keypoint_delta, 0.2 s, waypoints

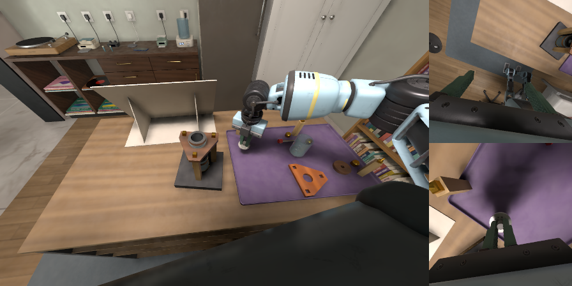R 122 439 377, 0 100 0, 86 0 -51, 12. L -343 121 46, 0 100 0, 97 0 26, 110. Base. Camera 504, 0 76 65, 100 0 0

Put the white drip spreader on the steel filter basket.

R493456497510500494490500506 L500500500 B500500500
